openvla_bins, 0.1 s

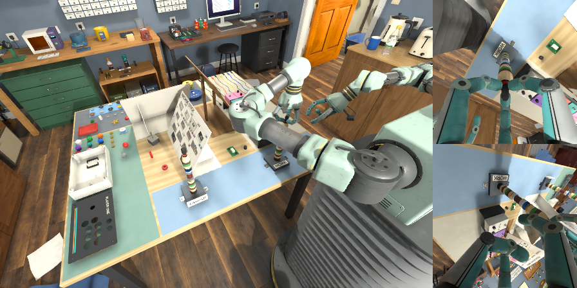R 453 -117 941, -62 56 55, -79 -44 -43, 50, tips 0 28 103, 31 17 147, -31 17 147. L 309 -102 904, 6 72 70, -100 5 3, 13, tips 0 15 133, 12 -6 132, -13 -6 132. Base. Camera 857, -5 -71 -70

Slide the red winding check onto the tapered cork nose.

128 128 128 128 128 128 89 128 128 128 128 128 128 128 128 128 128 128 128 128 128 128 0 128 130 129 130 126 130 126 126 130 128 128 128
